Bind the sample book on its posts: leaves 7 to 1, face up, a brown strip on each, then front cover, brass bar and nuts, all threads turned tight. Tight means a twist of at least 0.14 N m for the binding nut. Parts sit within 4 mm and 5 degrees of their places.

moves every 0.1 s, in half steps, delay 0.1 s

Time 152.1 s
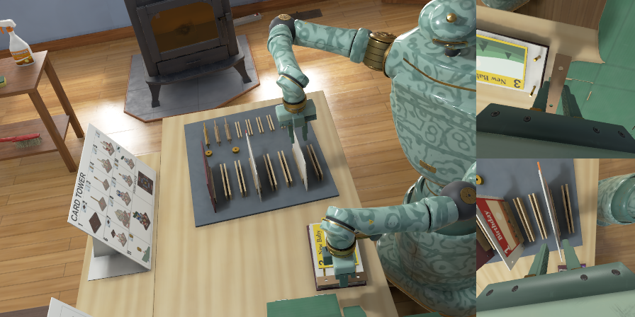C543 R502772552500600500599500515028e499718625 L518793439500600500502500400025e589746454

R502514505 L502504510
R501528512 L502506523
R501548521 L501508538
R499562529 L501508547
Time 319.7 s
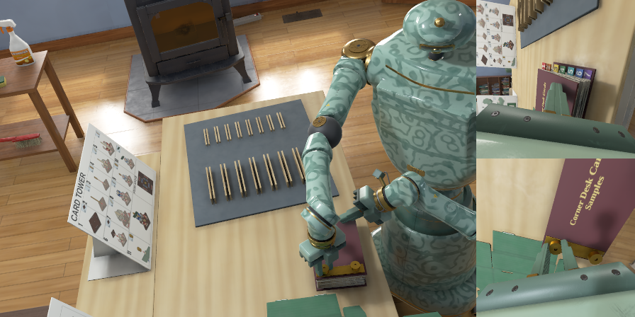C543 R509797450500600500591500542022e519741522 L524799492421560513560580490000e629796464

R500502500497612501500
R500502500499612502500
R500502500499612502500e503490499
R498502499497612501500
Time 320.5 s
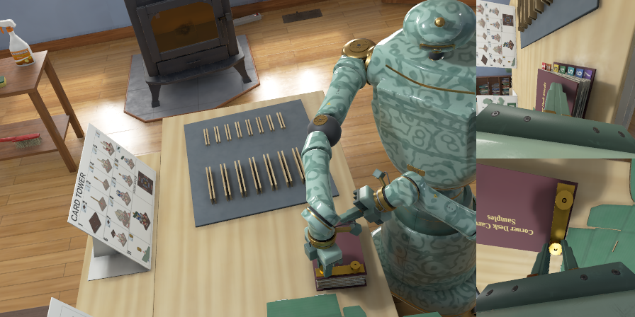C543 R509797450500600500529500404022e518740522 L524799492421560513560580490000e629796464

R498502499497612501500
R498502499497604501500e498490499
R498502499499566502500
hold
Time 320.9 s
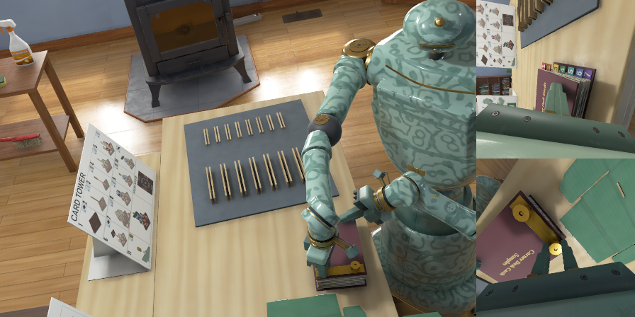C543 R509797450500600500444500417022e519739521 L524799492421560513560580490000e630796464

hold
R498502499499500502500
hold
R498502499499492502511
R498502499499456502500
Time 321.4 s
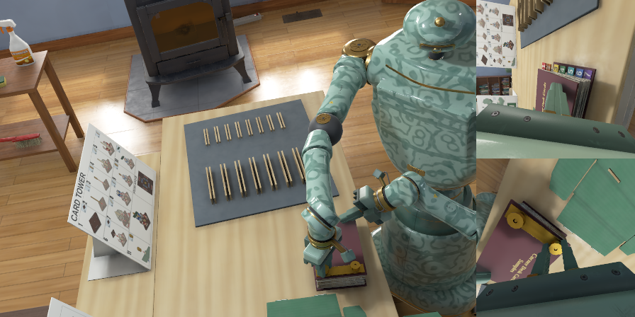C543 R509797450500600500441500420022e519739521 L524799492421560513560580490000e630796464

R500502500500418500500
R503502499500400500500
R500502500502398501500
R500502500502398501500
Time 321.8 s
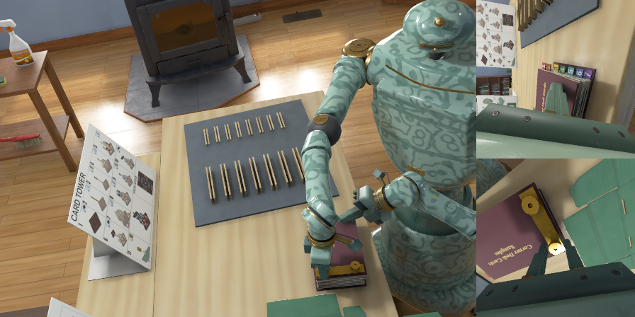C543 R509797449500600499489499401033e518740522 L524799492421561513560580490000e630796464

R502504501503398499500
R500504500503398499500
R500502500502398501500
R500500500502398501500
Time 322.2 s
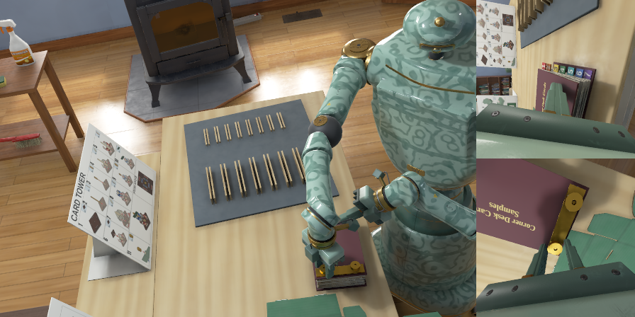C543 R509797449500600500562500422033e519741521 L524799492421561513560580490000e630796464

R499502502501398498500e495496502
R502504501501398498500
R499502502502406501500
R500502500502442501500
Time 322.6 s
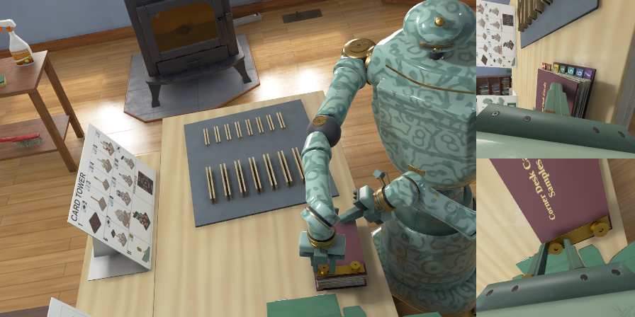C543 R509797450500600499599500489033e518741522 L524799492421561513560580490000e630796464

R500502500500480500467
hold
hold
R500502500
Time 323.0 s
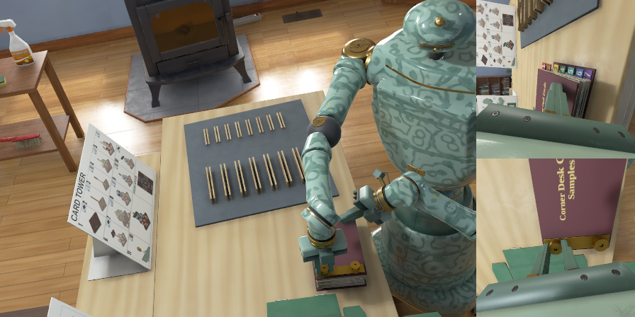C543 R509797450500600499599500515022e518741522 L524799492421560513560580490000e630796464

R500502500500508500500
R500502500500542500500
R500502500499578502500
R500502500497594501500
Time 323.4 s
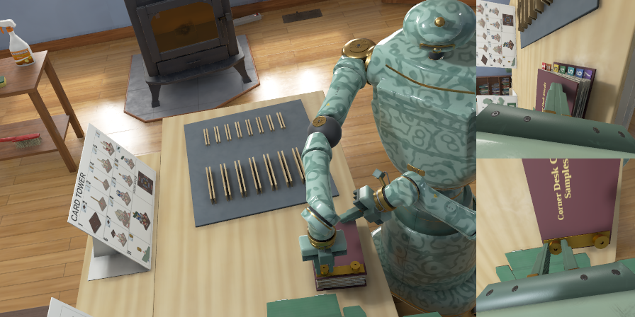C543 R509797450500600500600500493022e519741522 L524799492421560513560580490000e630796464

R500502500497596501500
R500502500498598499500
R500502500498598499500
R501502498497600501500e499490497
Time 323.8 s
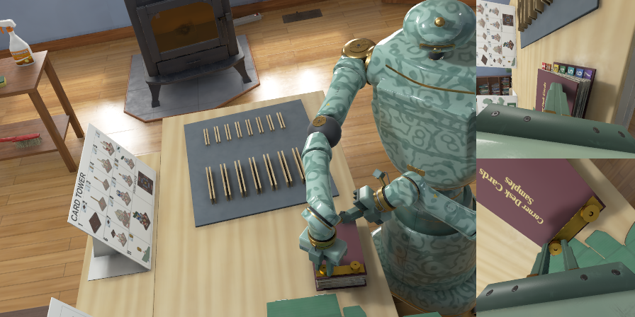C543 R509797450500600500576500435024e518741522 L524799492421560513560580490000e630796464

R499502497499594502500
R500502500500558500500
hold
hold
